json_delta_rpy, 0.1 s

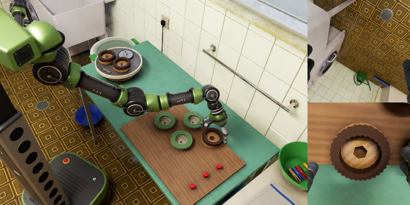R 467 -779 900, 0 0 -100, 28 96 0, 122, tips 0 -70 145, 12 69 147, -12 69 147. L 532 684 954, 33 34 -88, -94 6 -33, 126, tips 0 75 145, 12 -74 147, -12 -74 147. Base. Camera -372 -949 1981, 58 36 -73, 53 -85 0

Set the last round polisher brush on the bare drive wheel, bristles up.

{"right": {"position": {"x": 0.3, "y": 0.2, "z": -2.9}}}
